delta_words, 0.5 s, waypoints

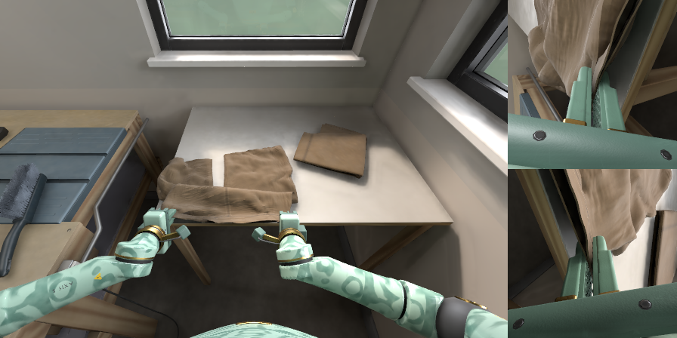R 95 585 322, 2 58 82, -2 -82 58, 4. L -255 573 327, 0 56 83, -2 83 -56, 4. Base. Head 0 48. Camera 616, 0 74 67, 100 0 0

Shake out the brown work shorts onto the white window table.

R down 14 near 18 tipaway 0 open 2 L down 15 near 17 tipaway 0 close 4 B500500500 E500500
